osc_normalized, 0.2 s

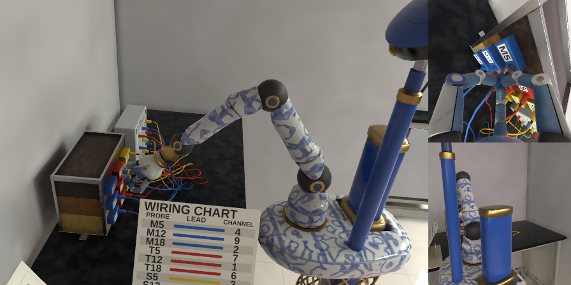R 675 -119 189, 70 -14 -70, 19 -91 37, 10, tips 0 -15 133, 10 6 131, -10 8 132. Base. Camera 595 962 990, -16 -85 -50, -99 15 7

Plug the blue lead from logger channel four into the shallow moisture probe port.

[0.000, 0.000, 0.000, 0.000, 0.000, 0.000, 0.91, 0.000, 0.000, 0.000, 0.009, 0.002, 0.002, 0.000, 0.000, 0.000, 0.000, 0.000, 0.000]
